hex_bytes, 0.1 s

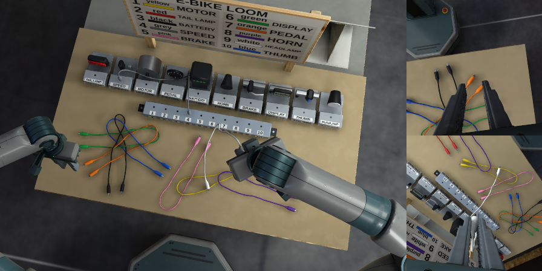R 92 1041 193, -15 95 29, -89 0 -46, 12. L -437 1276 194, -2 98 -18, -98 1 19, 29. Base. Camera 2308, -1 98 22, 100 1 0

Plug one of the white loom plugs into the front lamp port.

8356BF8D382A7D1887FF1800800800800800800C6F800800800
